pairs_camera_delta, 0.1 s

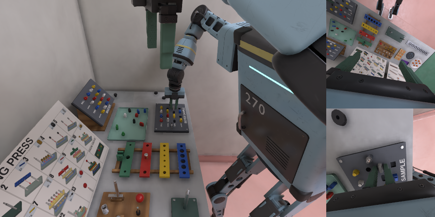R 63 -11 1055, -2 82 57, 100 2 1, 19. L -10 -114 347, -3 81 58, 25 57 -78, 110. Base. Camera 632, 2 -81 -58

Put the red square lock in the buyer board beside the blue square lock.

R: position x=+0 y=-2 z=-2 rotation rx=-0.1 ry=+0.0 rz=+0.0 grip=+7 | L: position x=+0 y=+0 z=+0
